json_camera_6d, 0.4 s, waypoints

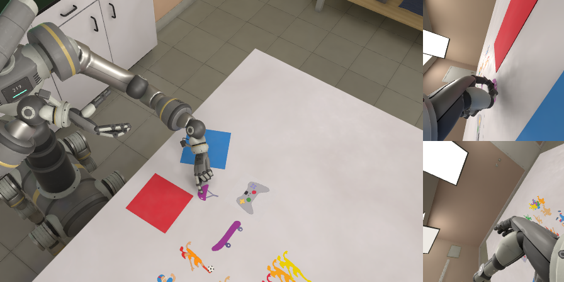R -233 -77 1046, 86 -47 21, 50 86 -13, 81, tips 13 -10 103, 18 89 104, 3 90 105, -11 90 102, -24 88 86. L -15 152 1599, 43 73 53, 23 -66 72, 0, tips 28 -65 79, 23 -92 102, 4 -34 53, -8 -31 50, -18 -31 46. Camera 1397, 2 -58 -82
{"right": {"position": [-0.233, -0.077, 1.046], "rotation": [0.122, -0.216, -0.969, 0.502, 0.855, -0.128], "gripper": 0.081, "thumb": [0.013, -0.010, 0.103], "index": [0.018, 0.089, 0.104], "middle": [0.003, 0.090, 0.105], "ring": [-0.011, 0.090, 0.102], "little": [-0.024, 0.088, 0.086]}, "left": {"position": [-0.015, 0.152, 1.599], "rotation": [-0.873, 0.186, 0.450, 0.228, -0.660, 0.716], "gripper": 0.000, "thumb": [0.028, -0.065, 0.079], "index": [0.023, -0.092, 0.102], "middle": [0.004, -0.034, 0.053], "ring": [-0.008, -0.031, 0.050], "little": [-0.018, -0.031, 0.046]}}

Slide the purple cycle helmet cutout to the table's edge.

{"right": {"position": [-0.233, -0.077, 1.046], "rotation": [0.119, -0.212, -0.970, 0.500, 0.857, -0.126], "gripper": 0.081, "thumb": [0.013, -0.010, 0.103], "index": [0.018, 0.089, 0.104], "middle": [0.003, 0.090, 0.105], "ring": [-0.011, 0.090, 0.102], "little": [-0.024, 0.088, 0.086]}, "left": {"position": [-0.052, 0.111, 1.632], "rotation": [-0.954, 0.279, 0.110, -0.110, -0.667, 0.737], "gripper": 0.000, "thumb": [0.028, -0.065, 0.079], "index": [0.025, -0.090, 0.102], "middle": [0.004, -0.034, 0.053], "ring": [-0.008, -0.031, 0.050], "little": [-0.019, -0.031, 0.046]}}
